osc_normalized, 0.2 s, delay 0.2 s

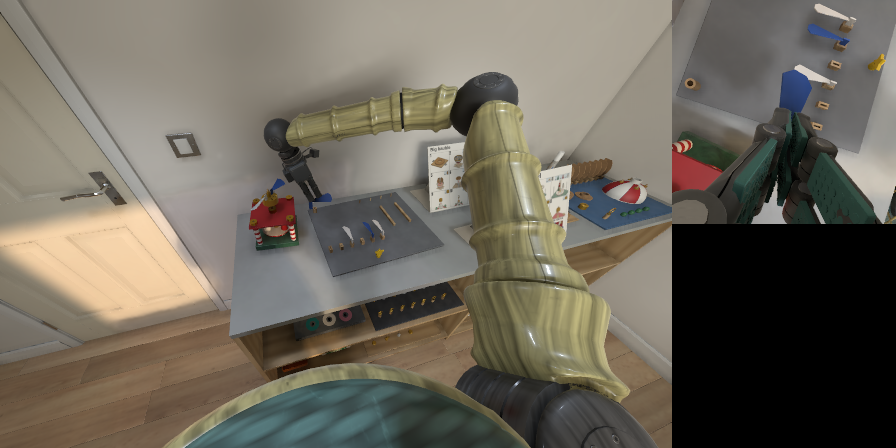R 766 -183 1033, -1 -35 -94, -100 0 1, 2. Base. Head -21 42. Camera 128 -29 1488, 69 -26 -68, -35 -94 0

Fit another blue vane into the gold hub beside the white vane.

[0.086, 0.194, 0.092, -0.004, -0.006, -0.443, 1.00, 0.000, 0.000, 0.000, 0.000, 0.000]
